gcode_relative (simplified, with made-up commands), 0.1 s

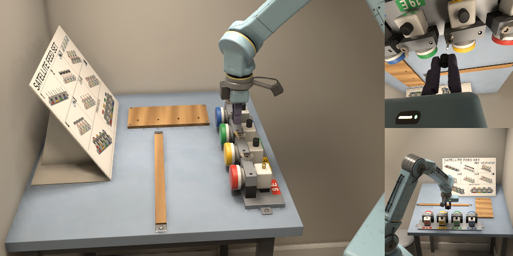R 540 39 129, 1 0 -100, -67 74 0, 14. Base. Camera -3 929 692, 53 -69 -49, -80 -61 -1

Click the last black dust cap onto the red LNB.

G91 G1 X-22.9 Y14.2 Z-0.4 A0.2 B-0.4 C-3.9 S0.0
